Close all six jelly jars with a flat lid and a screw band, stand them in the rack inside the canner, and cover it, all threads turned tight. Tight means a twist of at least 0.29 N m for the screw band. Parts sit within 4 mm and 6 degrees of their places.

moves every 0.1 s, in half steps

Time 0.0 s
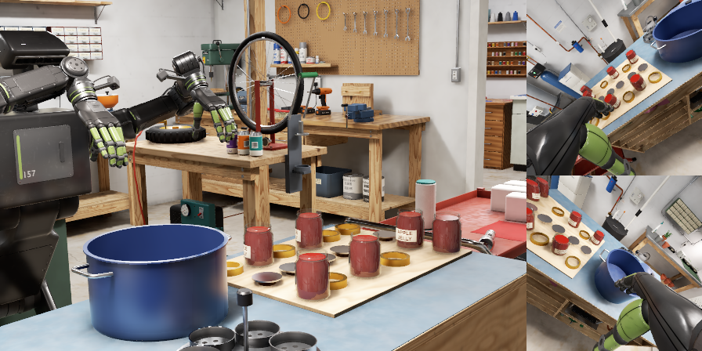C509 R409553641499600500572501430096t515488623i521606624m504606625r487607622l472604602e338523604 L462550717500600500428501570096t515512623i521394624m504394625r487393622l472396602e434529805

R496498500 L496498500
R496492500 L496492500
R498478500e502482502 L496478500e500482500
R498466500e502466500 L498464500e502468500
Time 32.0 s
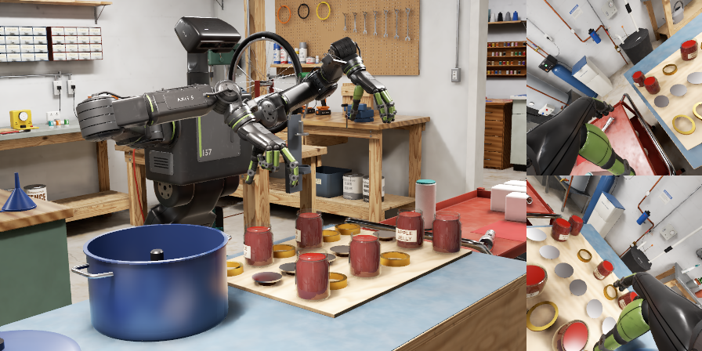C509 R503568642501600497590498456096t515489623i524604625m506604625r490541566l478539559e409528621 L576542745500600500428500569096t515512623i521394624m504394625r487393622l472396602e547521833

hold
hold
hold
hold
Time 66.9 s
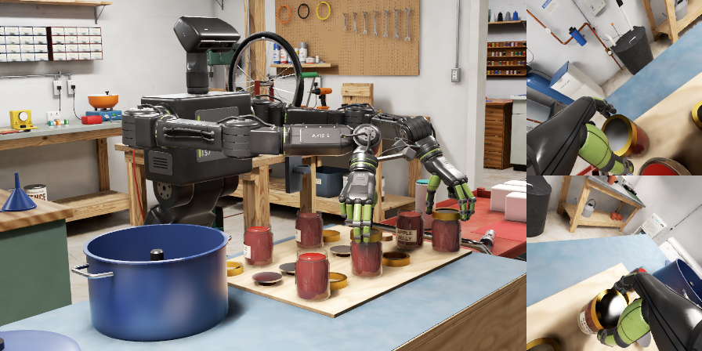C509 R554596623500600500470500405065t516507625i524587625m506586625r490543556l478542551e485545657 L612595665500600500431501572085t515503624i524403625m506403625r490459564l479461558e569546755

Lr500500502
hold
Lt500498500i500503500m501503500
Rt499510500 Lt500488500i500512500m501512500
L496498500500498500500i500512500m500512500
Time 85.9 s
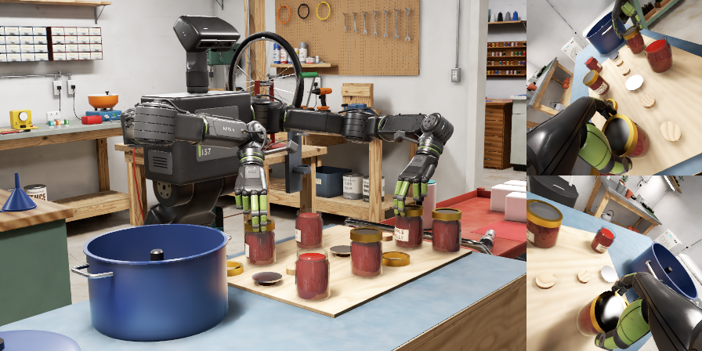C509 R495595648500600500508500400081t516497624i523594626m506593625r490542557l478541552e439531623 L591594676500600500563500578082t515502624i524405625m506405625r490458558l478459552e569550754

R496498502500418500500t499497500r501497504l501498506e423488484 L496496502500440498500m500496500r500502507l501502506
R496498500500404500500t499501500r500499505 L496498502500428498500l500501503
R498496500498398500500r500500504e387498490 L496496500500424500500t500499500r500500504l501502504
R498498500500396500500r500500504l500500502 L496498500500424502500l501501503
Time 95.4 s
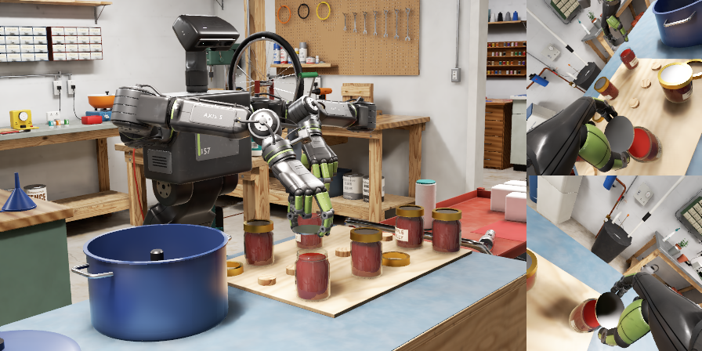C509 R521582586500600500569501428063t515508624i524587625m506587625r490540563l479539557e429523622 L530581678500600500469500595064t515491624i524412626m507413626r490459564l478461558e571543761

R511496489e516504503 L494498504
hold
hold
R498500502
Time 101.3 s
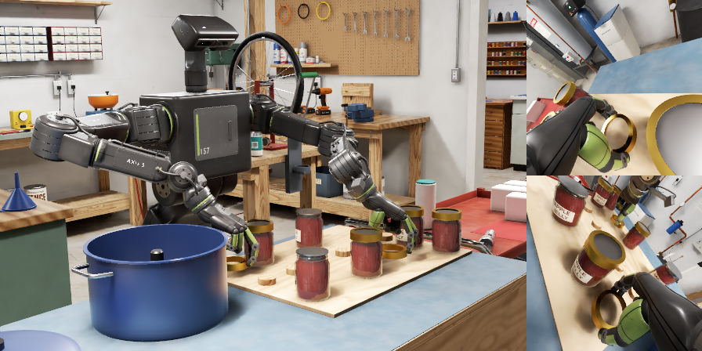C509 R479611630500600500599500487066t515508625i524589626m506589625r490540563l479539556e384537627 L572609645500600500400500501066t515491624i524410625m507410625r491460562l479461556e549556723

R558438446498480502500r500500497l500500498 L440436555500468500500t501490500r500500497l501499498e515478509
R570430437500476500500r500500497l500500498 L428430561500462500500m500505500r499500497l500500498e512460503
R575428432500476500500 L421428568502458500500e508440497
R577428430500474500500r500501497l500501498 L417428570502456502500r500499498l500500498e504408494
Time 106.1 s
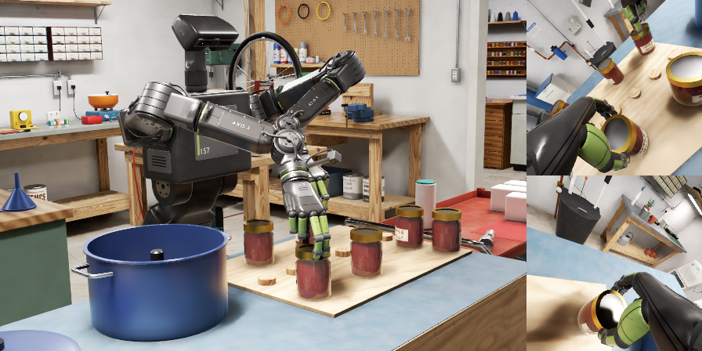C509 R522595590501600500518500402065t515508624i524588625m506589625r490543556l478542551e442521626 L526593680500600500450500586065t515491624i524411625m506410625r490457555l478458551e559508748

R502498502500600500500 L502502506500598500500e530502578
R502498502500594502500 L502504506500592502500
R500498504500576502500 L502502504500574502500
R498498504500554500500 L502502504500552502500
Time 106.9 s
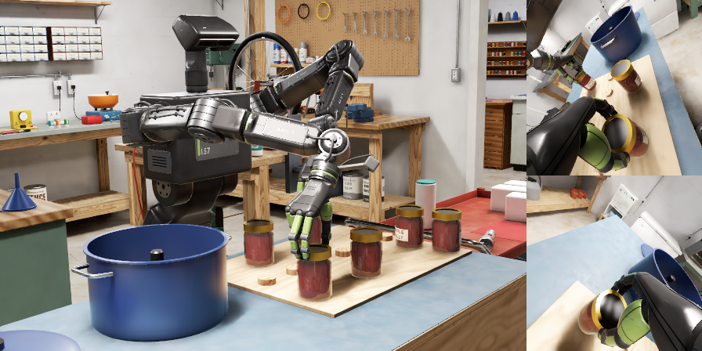C509 R523595589500600500437500423065t516508624i524589625m506589625r490543556l478542551e468532639 L527593680500600499533501594065t515491624i524411625m506410625r490457555l478458551e559500759

R498498504500514500500 L500500502500514502500
R498498504500506500500 L500500502
hold
Rt500510500
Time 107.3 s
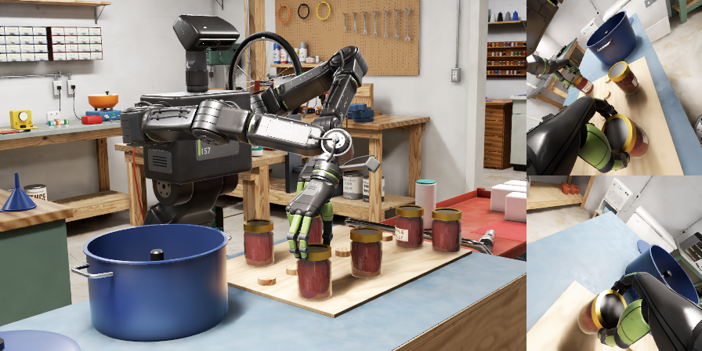C509 R523595590500600500433500426065t516508624i524589625m506589625r490543556l478542551e470533640 L527593680500600499537501593065t515491624i524411625m506410625r490457555l478458551e562504761

hold
hold
R498498500
R498500498
hold
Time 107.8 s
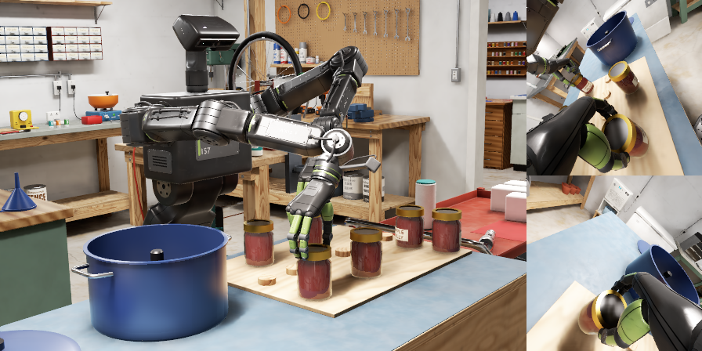C509 R523595589500600500433500426065t515508624i524589625m506589625r490543556l478542551e471533641 L527593680499600499537501593065t515491624i524411625m507410625r490457555l478458551e562504761

hold
Rt500509500i499497500 Lt500491500i499505500m500506500e504508500
R496500500500496500500t500504500i500498500m500498500 L498500500502496498500t500496500i499502500m500503500e504510498
R496500500500488500500t500499500i500501500m500501500 L498500502502486500500t500501500i500499500m500499500e500504498
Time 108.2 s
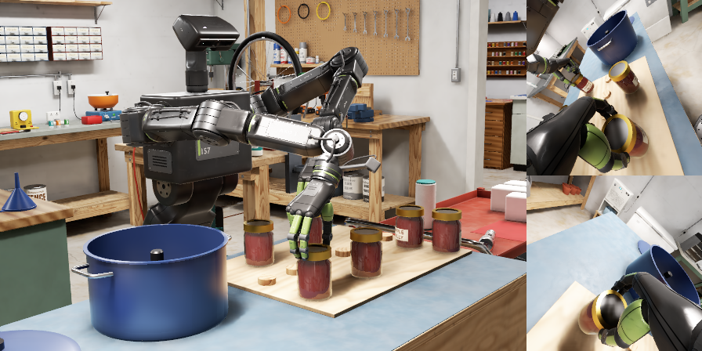C509 R523595589500600500434500425066t515508624i524589625m506589625r490543556l478542551e470533640 L527593680500600499536501593066t515491624i524411625m507410625r490457555l478458551e563505761

R496498500500476500500t500497500i500503500m500503500 L498502502500476500500t500502500i500497500m500497500e502504500
R496498500500462500500t500496500i500505500m500505500 L496502502500464500500t500504500i500495500m500495500e514526505
R496496500500452500500t500489500i500508500m500508500r500499502l500499501 L496500502500452500500t500513500i500492500m500491500r500501502l500501501e523548506
R498498502500444500500t500489500i500506500m500506500r500500504l501498505 L498498500500444500500t500511500m500493500r500502506l501502505
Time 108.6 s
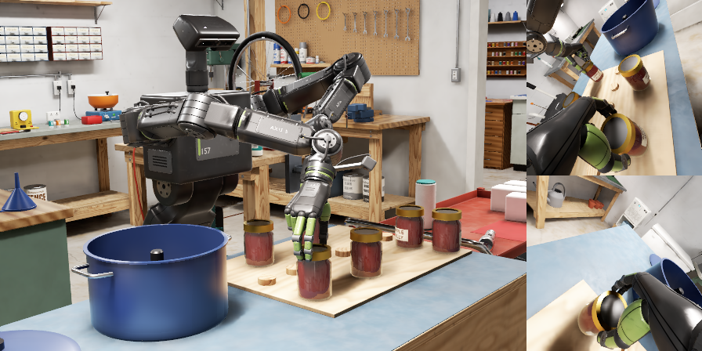C509 R523595589500600500456500410077t515502624i524594625m506594625r490543556l478542551e462528634 L527594681500600500510500599076t515496624i524405625m507405625r490457556l478458551e565510763

R498496502500428500500t500493500i500503500r500499505l500498504 L498496500500428498500i500498500m500498500r500501505l500502504
R498496502500412500500t500499500r500499503l501498504 L496496500500410498500t500501500m500502500r500501507l501502506
R496498500500404500500t500502500r500497504l501498503 L496498498500400500500i499502500e478504423
R496498500500400498500l501499503 L498498498500398500500r500501505l501501504
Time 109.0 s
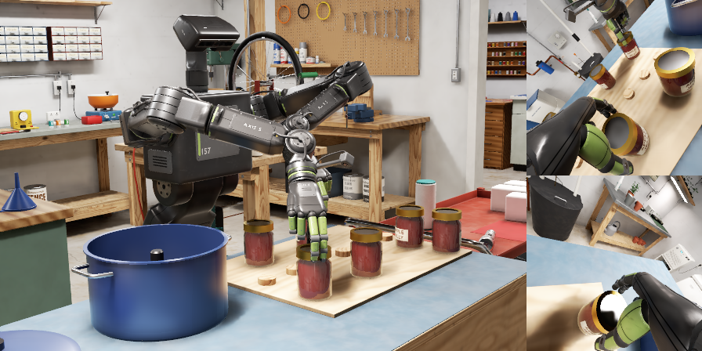C509 R523595589499600500518500402086t515496624i524597625m506597625r490541561l479539556e445524626 L527594680499600499449500586086t515503624i524403625m507403625r490459563l479461557e564514752

R498498500502404498500r500499504 L498498500500404498500r500500502e459498411
R498498502500414500500 L498500502502414500500l500500501
R500498502500420500500l500500501 L500500504502418500500r500500501
R500500502500426500500r500500501l500500501 L500500506502426500500e464508445
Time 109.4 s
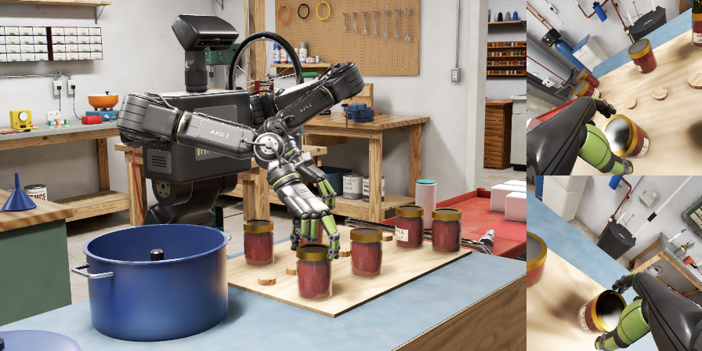C509 R523595589500600500576501435085t515496624i524597625m506597625r490540565l479539558e431528622 L527594680500600499406500534085t515503624i523403625m507403625r490460566l479461559e556516736

R500496502500438498500 L500498504502440500500
R498496502500458500500 L500496502500458500500
R498498502498476500500 L498498504500476500500
R500498504498488500500 L500500504500490500500
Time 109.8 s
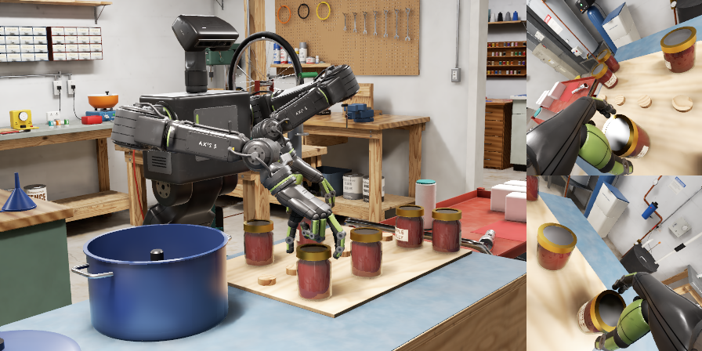C509 R523595589500600500594500465085t515496624i524597625m506597625r490540566l479538559e429533621 L527594680500600499400500501085t515503624i523403625m507403625r490460566l479461559e552517730

hold
hold
hold
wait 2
R500498504
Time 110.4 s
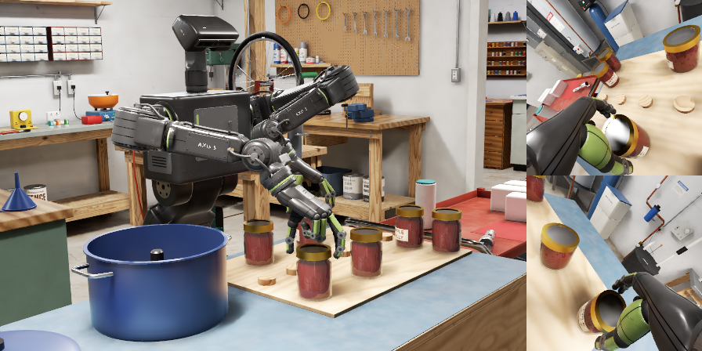C509 R523595589500600500594500466085t515496624i524597625m506597625r490540566l479538559e429533621 L527594680500600499400500500085t515503624i523403625m507403625r490460566l479461559e552517729

R500498506
hold
hold
Rt500504500i500497500m500496500 Lt500496500i500504500m500503500
R500496502500502500500t500513500i500488500m500488500 Lt500488500i500512500m500512500
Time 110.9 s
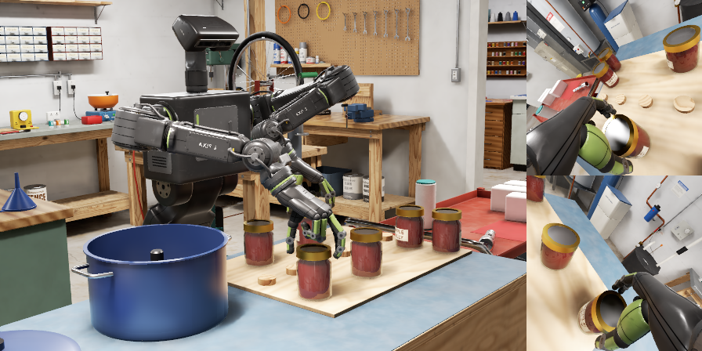C509 R523595589500600500594500466081t515499624i524595625m506595625r490540566l479538559e429533621 L527594680500600499400500500081t515501624i523406625m507404625r490460566l479461559e552517729

R500498502500512500500 L500498504500512500500t500488500i500512500
R500500504500526500500t500511500i500489500m500489500e508480503 L500500504500526500500t500493500i500504500m500507500
R500498506500544500500t500502500i500501500m500501500l500501500 L500500504500544500500t500497500i500501500m500499500r500500499
R500498504500560500500t502507501i499500501m501500500r500500498l500501498e516486505 L500500504500560500500t500493500i500503500m500501499r500500497l500499498
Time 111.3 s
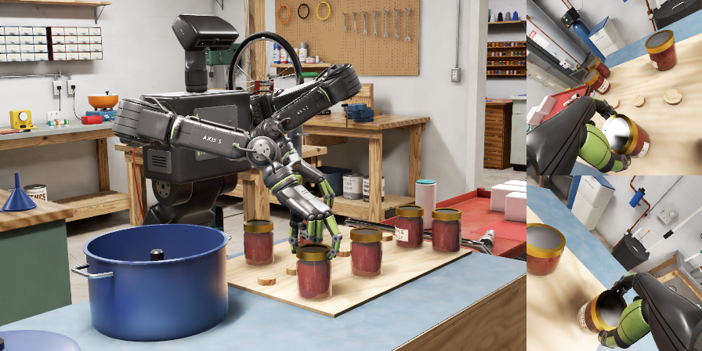C509 R523595589500600500582500443067t514505624i524588626m506587625r490540566l479539559e430529621 L527594680500600500403500525067t515494624i523411625m506412625r490460566l479461559e554516732

R500498504500574500500t502509500i499499500m500499499r500500497l501500497e524508504 L500500504498574500500t500491500i500505500m500502499l501500497e530488552
R500498504500588500500t503511500i499495500m500495499l501501497 L498500502498586500500t500490500i500507500m500505500r500500497l501499497
R502498502500596500500r500500497 L498500502500594500500t500490500i500508500m500506500r500500497l501499497
R502498502498602500500t502509500i500493500m500494500r500500497l500500498 L500500504500602500500e541502589
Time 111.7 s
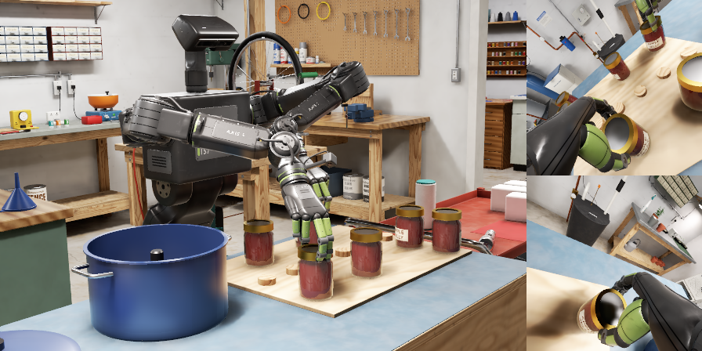C509 R523596589500600501530501405065t515507624i523588626m506587625r490540562l479540556e438529623 L527594680500600500440500580065t516492624i524412625m506413625r490460562l479460556e562515746

R500498504498604500500m500495500l500500498 L500500504500602500500r500500497l500500498
R498498504500598500500t501510500i500494500r500500497l500500498 L498500504500596502500r500500497l500500498e521496571
R498498504500588500500 L500500504500586502500
R498498502500570500500r500501497l500501498 L500500504498568502500t498490499r500499497l500499498e496476524
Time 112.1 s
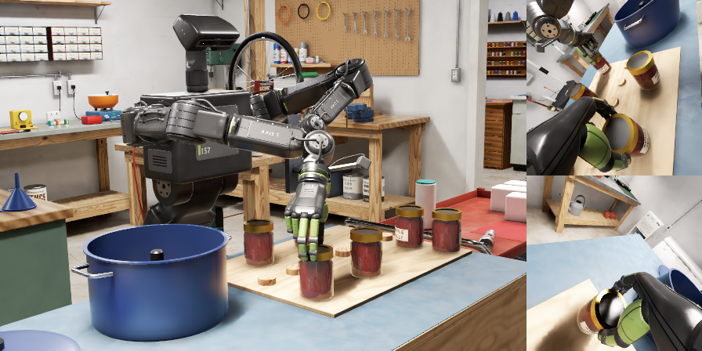C509 R523596589500600500461500408065t515507625i524587626m506587625r491540559l479540554e457532631 L527595680500600500505500600065t516493624i524412625m507413625r491460559l479460553e566513761

R498498502500558500500 L500500502500556502500e482458499
R496498502500546500500 L500500500500544500500
R496498502500534500500r499501499l500501499 L502500498498532500500t499490500m500504500r499499499l500499499e500502498
R496498502500522500500 L500498498498522500500
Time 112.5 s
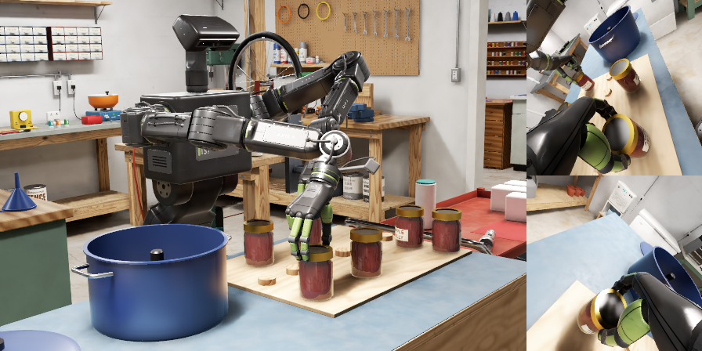C509 R523596589500600500435500424065t515507625i524587626m506587625r490541557l478541552e468536638 L527595680500600499535501594065t515494624i524413625m507414625r490459557l478459552e564508762

R498498504 L498498500
Rr500501499 Lt500488500i499505500r500499499l500500499
hold
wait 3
R496498500
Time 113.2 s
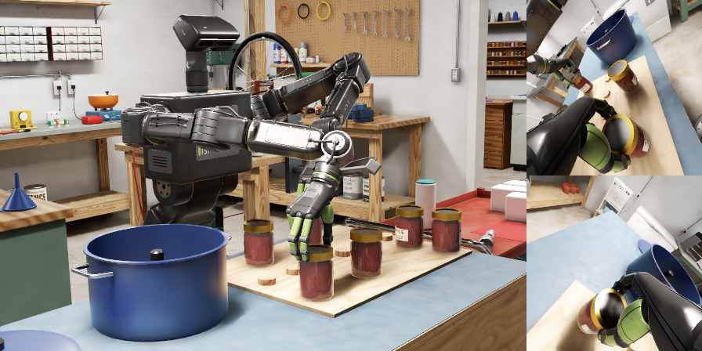C509 R523596590500600500433500426065t516507625i524588626m506587625r490542556l478542551e470537639 L527595680500600499537501593065t514494624i523413625m507414625r490458556l478458551e565509762

R494498498
hold
hold
Rt500508500i499496500m500497500r500501499 Lt500491500m500503499e508516503
